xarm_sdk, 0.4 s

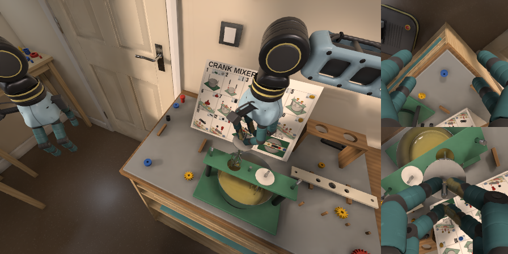R 401 -144 1148, 1 -2 -100, 81 59 -1, 2, tips 19 -9 130, 19 9 130, -19 7 130, -19 -4 130. L 415 330 1122, 0 0 -100, 94 34 0, 73, tips 19 45 131, 19 -45 131, -19 -45 131, -19 44 131. Base. Head 0 50. Camera 131 1 1501, 64 0 -77, 0 -100 0
right.set_servo_cartesian([401.2, -144.3, 1148.5, -179.7, 1.4, 126.2])
right.set_gripper_position(14)
right.move_thumb(19.0, -8.8, 130.1)
right.move_index(18.6, 9.2, 130.0)
right.move_middle(-18.6, 7.2, 130.3)
right.move_ring(-18.6, -3.8, 130.4)
left.set_servo_cartesian([415.5, 329.9, 1122.1, 179.9, -0.1, 109.8])
left.set_gripper_position(556)
left.move_thumb(18.6, 44.6, 130.8)
left.move_index(18.6, -44.7, 131.1)
left.move_middle(-18.6, -44.7, 131.2)
left.move_ring(-18.6, 44.4, 131.0)
base.move(0.0, 0.0, 0.0)
head.move(0.1, 50.0)

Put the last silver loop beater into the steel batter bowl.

right.set_servo_cartesian([401.3, -144.6, 1116.2, -179.7, 1.4, 126.2])
right.set_gripper_position(0)
right.move_thumb(19.0, -0.2, 126.5)
right.move_index(18.6, -5.0, 123.4)
right.move_middle(-18.6, -6.4, 123.3)
right.move_ring(-18.6, 10.8, 122.4)
left.set_servo_cartesian([415.3, 329.6, 1122.2, 179.9, -0.1, 109.8])
left.set_gripper_position(561)
left.move_thumb(18.6, 45.2, 130.7)
left.move_index(18.6, -45.6, 131.0)
left.move_middle(-18.6, -45.6, 131.1)
left.move_ring(-18.6, 45.2, 130.9)
base.move(0.1, 0.0, 0.0)
